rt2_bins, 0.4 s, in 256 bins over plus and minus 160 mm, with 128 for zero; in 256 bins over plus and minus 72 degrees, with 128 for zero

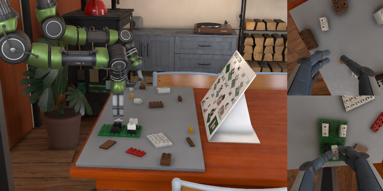R 474 -39 85, 1 -13 -99, 12 -98 13, 9, tips 0 -13 144, 12 13 147, -12 13 146. L 474 399 71, -10 4 -99, 91 -40 -11, 26, tips 0 22 145, 12 -21 147, -12 -21 147. Base. Camera 676 -1327 610, -8 94 -33, 100 8 0

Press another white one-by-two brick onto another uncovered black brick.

0 125 136 123 128 128 122 255 128 128 128 128 128 128 128 128 128 122 175 124 128 128 144 203 128 128 128 128 128 128 128 128 128 128 128 128
